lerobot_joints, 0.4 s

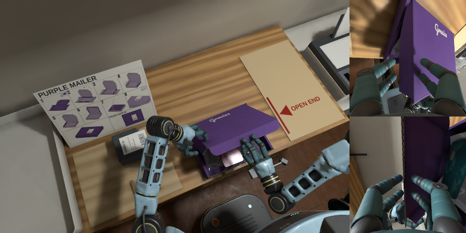R joints 143 -1 -114 139 -130 103 143, 408 -5 215, 100 0 -3, -3 0 -100, 15, tips 19 -17 131, 19 14 131, -19 13 130, -19 -17 131. L joints 98 47 -81 81 -51 96 -26, 482 158 170, -24 -54 -81, 44 -80 40, 48, tips 19 32 131, 19 -32 131, -19 -32 131, -19 33 131. Torso joints 548. Base. Camera 292 326 1030, 35 -14 -93, -38 -92 0
{"right_j1.pos": 142.6, "right_j2.pos": -0.9, "right_j3.pos": -113.6, "right_j4.pos": 139.1, "right_j5.pos": -129.8, "right_j6.pos": 103.3, "right_j7.pos": 142.7, "right_grip.pos": 13, "right_thumb_x.pos": 18.5, "right_thumb_y.pos": -17.3, "right_thumb_z.pos": 131.0, "right_index_x.pos": 18.6, "right_index_y.pos": 13.6, "right_index_z.pos": 130.7, "right_middle_x.pos": -18.6, "right_middle_y.pos": 13.3, "right_middle_z.pos": 130.5, "right_ring_x.pos": -18.6, "right_ring_y.pos": -17.0, "right_ring_z.pos": 131.2, "left_j1.pos": 97.7, "left_j2.pos": 47.2, "left_j3.pos": -80.9, "left_j4.pos": 80.9, "left_j5.pos": -51.5, "left_j6.pos": 96.1, "left_j7.pos": -25.7, "left_grip.pos": 43, "left_thumb_x.pos": 18.7, "left_thumb_y.pos": 32.2, "left_thumb_z.pos": 130.8, "left_index_x.pos": 18.6, "left_index_y.pos": -32.0, "left_index_z.pos": 130.8, "left_middle_x.pos": -18.6, "left_middle_y.pos": -32.1, "left_middle_z.pos": 131.0, "left_ring_x.pos": -18.6, "left_ring_y.pos": 32.5, "left_ring_z.pos": 130.8, "t1.pos": 548.1, "forward.pos": 0.0, "left.pos": 0.0, "turn_left.pos": 0.0}

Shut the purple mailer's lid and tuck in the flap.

{"right_j1.pos": 142.6, "right_j2.pos": 6.7, "right_j3.pos": -107.2, "right_j4.pos": 140.5, "right_j5.pos": -122.2, "right_j6.pos": 98.1, "right_j7.pos": 135.6, "right_grip.pos": 19, "right_thumb_x.pos": 18.5, "right_thumb_y.pos": -19.3, "right_thumb_z.pos": 131.0, "right_index_x.pos": 18.6, "right_index_y.pos": 18.6, "right_index_z.pos": 131.7, "right_middle_x.pos": -18.6, "right_middle_y.pos": 19.4, "right_middle_z.pos": 131.0, "right_ring_x.pos": -18.6, "right_ring_y.pos": -19.5, "right_ring_z.pos": 131.2, "left_j1.pos": 97.7, "left_j2.pos": 47.2, "left_j3.pos": -81.0, "left_j4.pos": 81.1, "left_j5.pos": -51.5, "left_j6.pos": 96.1, "left_j7.pos": -25.6, "left_grip.pos": 44, "left_thumb_x.pos": 18.7, "left_thumb_y.pos": 32.9, "left_thumb_z.pos": 130.8, "left_index_x.pos": 18.6, "left_index_y.pos": -32.3, "left_index_z.pos": 130.7, "left_middle_x.pos": -18.6, "left_middle_y.pos": -32.1, "left_middle_z.pos": 130.9, "left_ring_x.pos": -18.6, "left_ring_y.pos": 32.4, "left_ring_z.pos": 130.8, "t1.pos": 548.1, "forward.pos": 0.0, "left.pos": -0.1, "turn_left.pos": 0.0}
